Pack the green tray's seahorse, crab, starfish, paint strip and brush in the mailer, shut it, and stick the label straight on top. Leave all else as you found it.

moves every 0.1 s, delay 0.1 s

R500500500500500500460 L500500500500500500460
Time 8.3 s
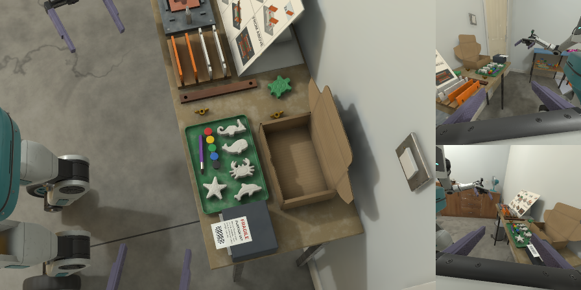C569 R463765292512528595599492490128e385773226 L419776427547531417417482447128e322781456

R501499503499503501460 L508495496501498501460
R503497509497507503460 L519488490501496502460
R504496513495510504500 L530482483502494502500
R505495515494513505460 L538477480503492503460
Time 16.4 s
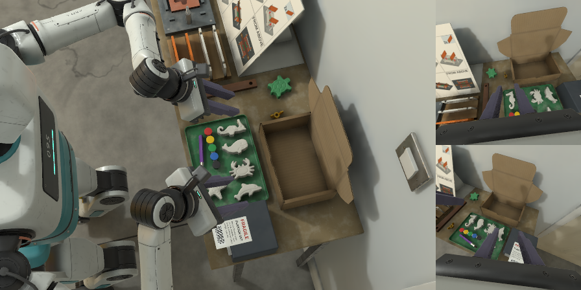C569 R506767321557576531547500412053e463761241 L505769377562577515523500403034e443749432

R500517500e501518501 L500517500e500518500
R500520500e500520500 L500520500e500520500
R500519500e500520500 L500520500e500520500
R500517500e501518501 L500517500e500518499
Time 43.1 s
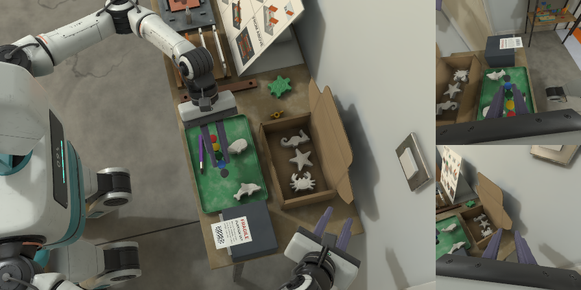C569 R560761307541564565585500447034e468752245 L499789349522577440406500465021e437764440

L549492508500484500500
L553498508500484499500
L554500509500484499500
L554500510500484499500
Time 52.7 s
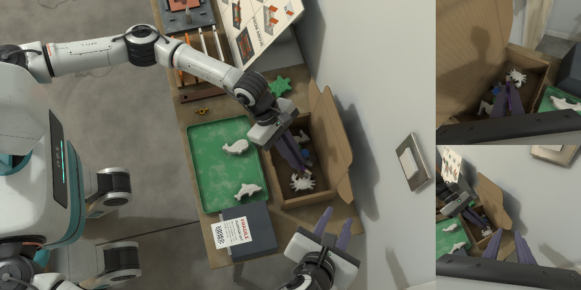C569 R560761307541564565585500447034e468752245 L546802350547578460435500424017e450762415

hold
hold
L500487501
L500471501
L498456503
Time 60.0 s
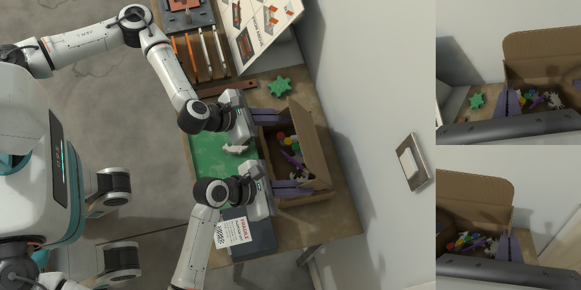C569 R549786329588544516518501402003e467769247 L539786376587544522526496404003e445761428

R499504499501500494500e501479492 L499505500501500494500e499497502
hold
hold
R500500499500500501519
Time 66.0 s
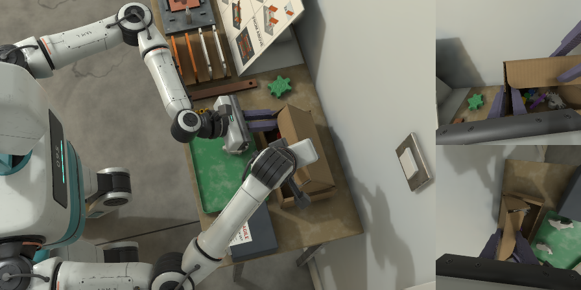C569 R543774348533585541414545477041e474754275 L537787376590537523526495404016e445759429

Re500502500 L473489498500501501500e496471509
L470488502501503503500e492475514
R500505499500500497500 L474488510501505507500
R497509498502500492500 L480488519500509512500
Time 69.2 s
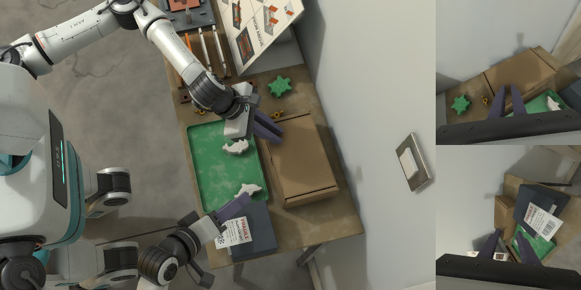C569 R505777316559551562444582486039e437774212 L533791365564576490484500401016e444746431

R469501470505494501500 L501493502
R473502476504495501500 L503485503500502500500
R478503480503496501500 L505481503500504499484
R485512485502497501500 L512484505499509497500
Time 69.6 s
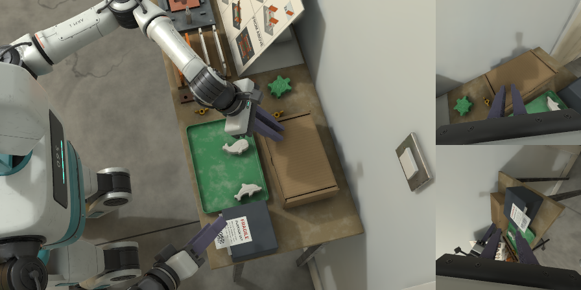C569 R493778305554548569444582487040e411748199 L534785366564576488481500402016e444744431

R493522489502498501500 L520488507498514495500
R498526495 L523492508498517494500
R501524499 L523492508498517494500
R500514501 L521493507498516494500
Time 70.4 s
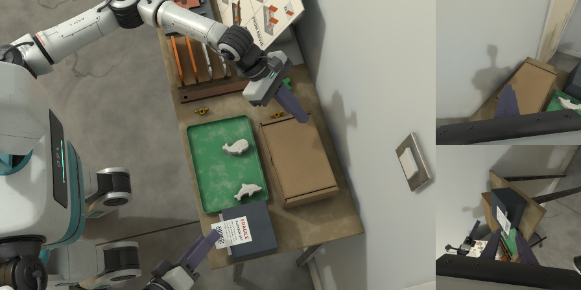C569 R491789302552547571444582487040e408742199 L548779371563567461447500415000e442750434

L500500499
R501499500
R506499501
R510500502 L500500500
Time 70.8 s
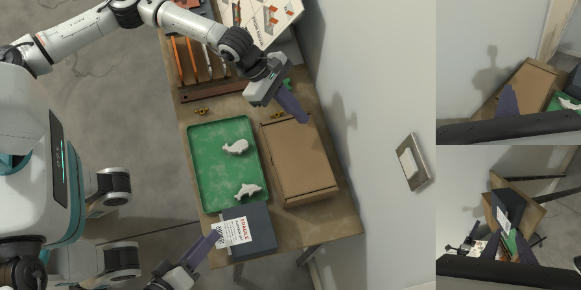C569 R492789303552547571444582487040e408744199 L548779371563567461448500415000e442750434

R512501502
R511500502500500500460
R508499501
R504498501
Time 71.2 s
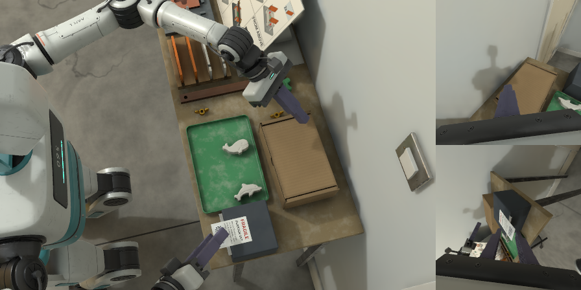C569 R496789303552547571444582487040e412751199 L549779371563567461448500415000e442750434

hold
R501498500
R501498500
hold
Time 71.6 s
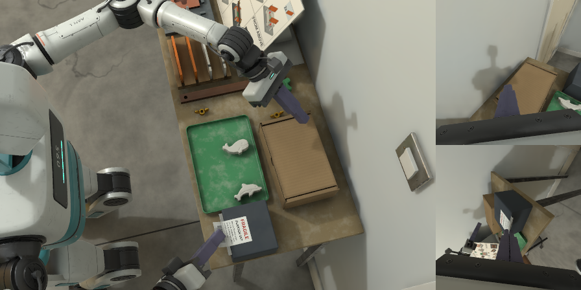C569 R497788303552547571444582487000e413752199 L548779371563567461448500415000e442750434

hold
hold
hold
hold
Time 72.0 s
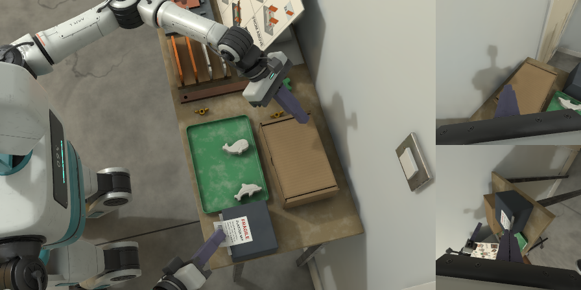C569 R497788304552547571444582487000e413752199 L549779371563567461448500415000e442750434

R500490500
R500479501
R504471505
R511471512
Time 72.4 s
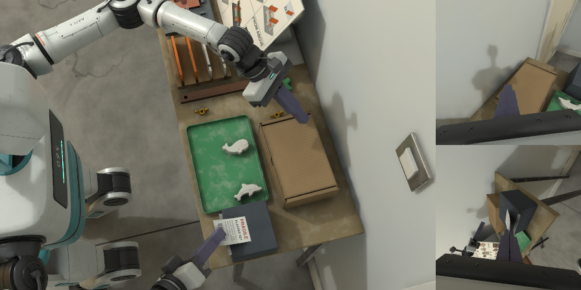C569 R498780304552547571444582487000e414754199 L548779371563567461448500415000e442750434

R522482523e546552520
R531494533e558550533
R534499539500499500500
R534500539
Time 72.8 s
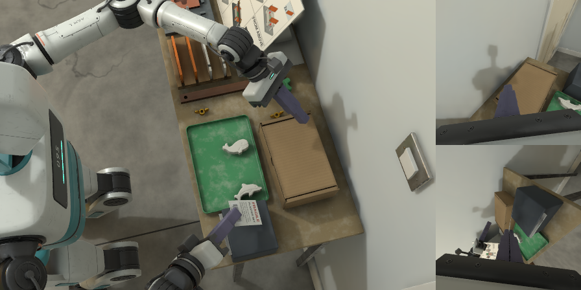C569 R510775317551547571444582486000e437774212 L549779371563567461448500415000e442750434

R534501539
R535501538500500499500
R535501538
R535501538
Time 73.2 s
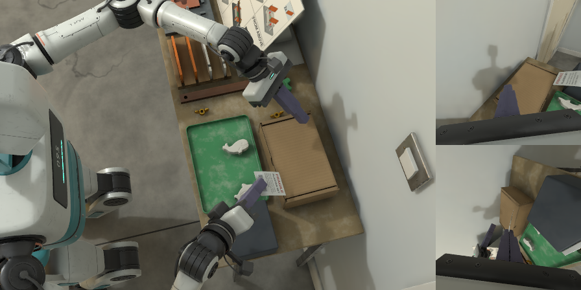C569 R525775335551547572444582486000e454780231 L549779371563567461448500415000e442750434

R535501538
R533503536500500500500
R526511528
R519518518501500499500
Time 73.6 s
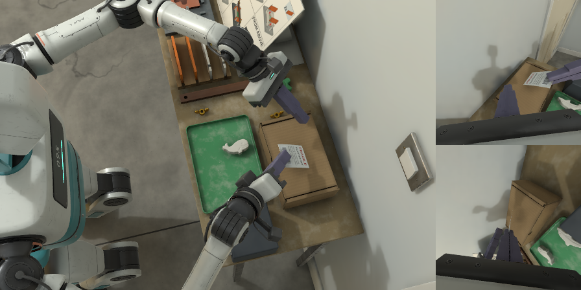C569 R538777350550548572444581485000e464780248 L549779371563567461448500415000e442750434

R509522508
R501522502
R498519498
R497513498
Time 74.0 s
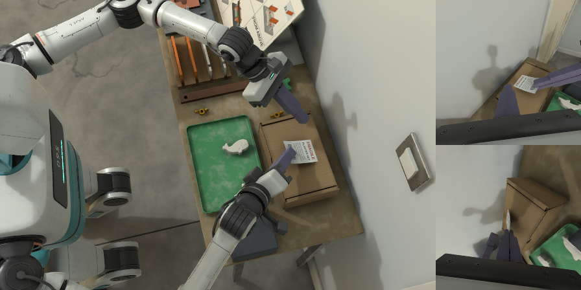C569 R540786352551547572444582486000e462784249 L549779371563567461448500415000e442750434

R498507499
hold
hold
hold
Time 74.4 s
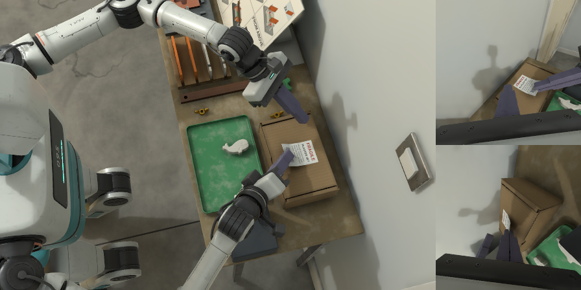C569 R539788352551547572445582486000e462785249 L549779371563567461448500415000e442750434

L504506488
L508512475
L510515467500499500500
L510515468500498499500
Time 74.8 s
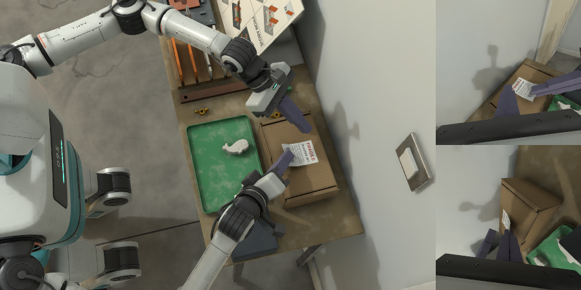C569 R539788352551547572444582486000e462785249 L551783362563567461448500415000e446751427

L507515475
L505514484
L502511494
L500508498
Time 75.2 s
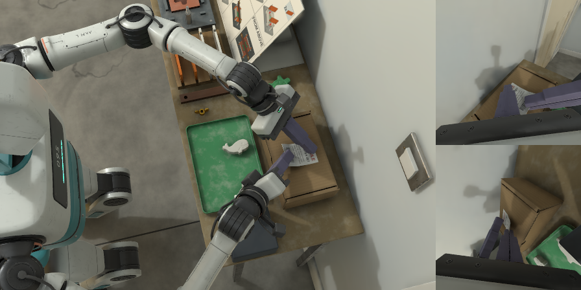C569 R539788352551547572444582486000e462785249 L554789354564567462449500414000e449753422

L500504501
hold
hold
R500500500500500500514
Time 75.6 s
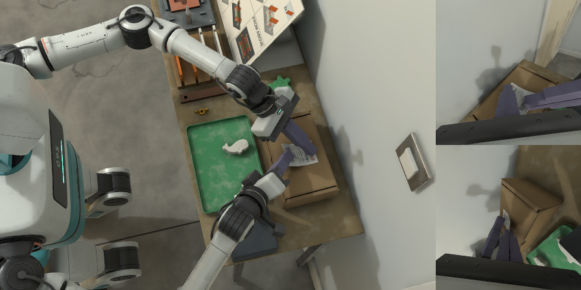C569 R539788352551547572445582486000e462785249 L554790354565566462449500414000e449754422

hold
R500499500
hold
hold
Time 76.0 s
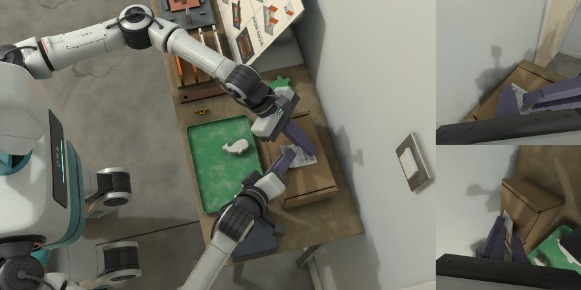C569 R539787352551547572445582486014e462785249 L554790354565566462449500414000e449754422

R500500500
R499499499
R495495493
R491491486e496494484
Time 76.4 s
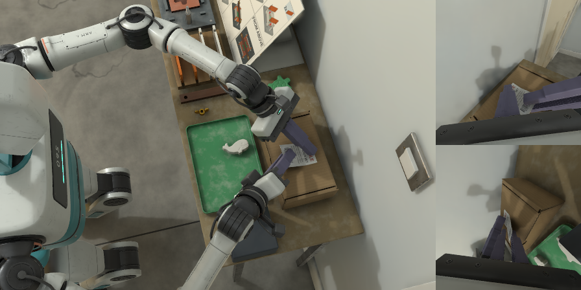C569 R538786351551547572445582486014e461785247 L554790354565566462449500414000e449754422

R488488482
R486486481500500500540 L499503500
R485482479500500500540 L497501500
R485476478500500500540 L493499499
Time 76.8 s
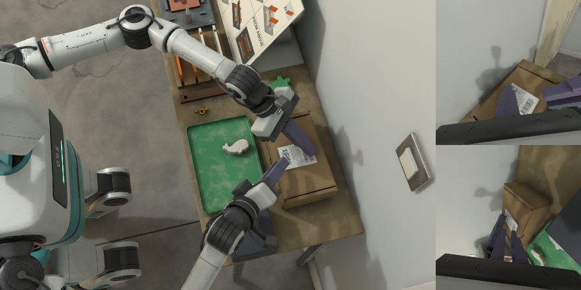C569 R532780342551547572445582486020e458782239 L553790354564566462449500414000e448753422

R484473477499499500540e497492490 L486499497e496494509
R484473478e494486482 L482500495
R486477480 L487502497
R489480484 L494504498
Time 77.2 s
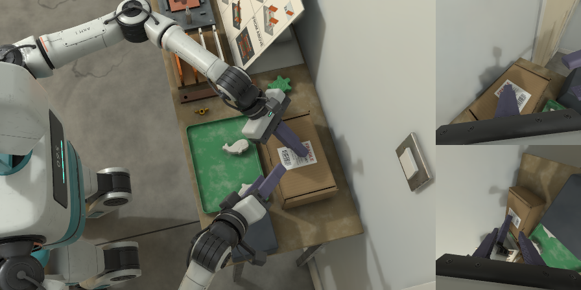C569 R525768332551547572445582485060e456776231 L547790352564566462449500414000e447752426

R494489492 L499504500
L499503501
R500500500 L497501500
L493499499
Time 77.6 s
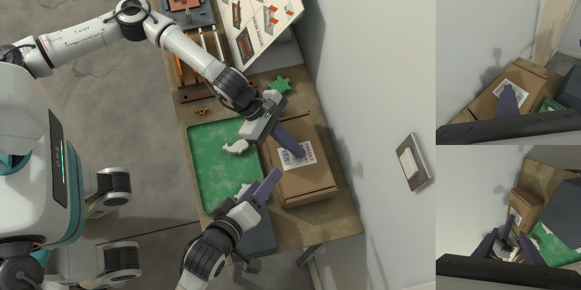C569 R524766330551547572445582485060e455775229 L546790352564566462449500414000e446752427

L487499496
L482500495
L487503497
L495504499
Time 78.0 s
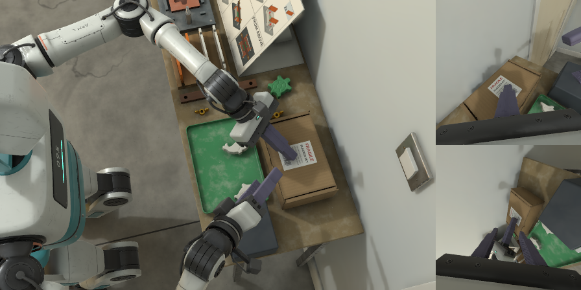C569 R524765330551547572445582485060e455775229 L540790351564566462449500414000e445752430

hold
L499502500500500501540
L498492501500500501540
L495480503500500501540
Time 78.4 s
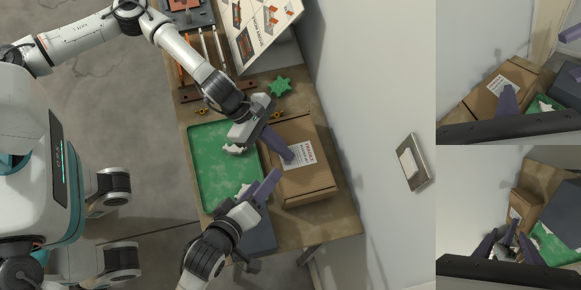C569 R524766330551547572445582485060e455775229 L540789351564567462449500414000e445751430

R500500500 L488469508500500500540
L481465512500500500540
L477464513500500500531
L477465513
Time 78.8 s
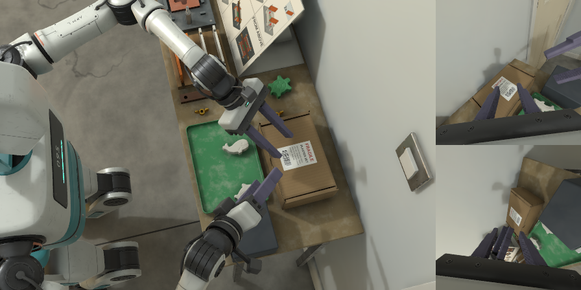C569 R524766330551547572445582485060e455775229 L532775355564567462449500414060e440745436

L481470511
L485477508
L492488505
L498496502
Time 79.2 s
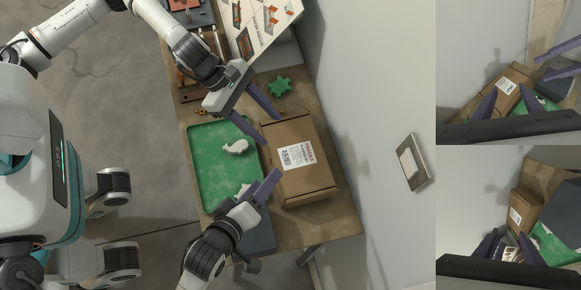C569 R524766330551547572445582485060e455775229 L526764359564567462449500414060e437740441

hold
hold
hold
hold
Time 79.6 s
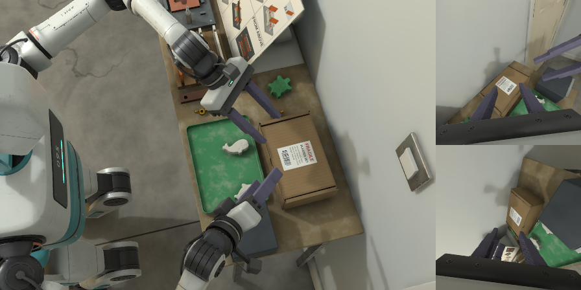C569 R524766330551547572445582485060e455775229 L526764359564567462449500414060e437740441

hold
hold
hold
hold
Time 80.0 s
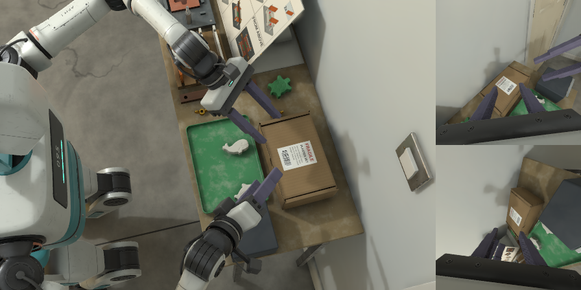C569 R524766330551547572445582485060e455775229 L526764359564567462449500414060e437740440

done
